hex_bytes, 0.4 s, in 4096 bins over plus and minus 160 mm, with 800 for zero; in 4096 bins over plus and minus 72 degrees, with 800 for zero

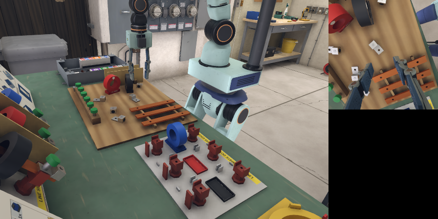R -91 346 931, 1 100 -1, 94 -1 35, 52. Base. Camera 491, 3 48 87, 100 -5 0

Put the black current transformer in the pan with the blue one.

CD477381E8058048529FC800800800
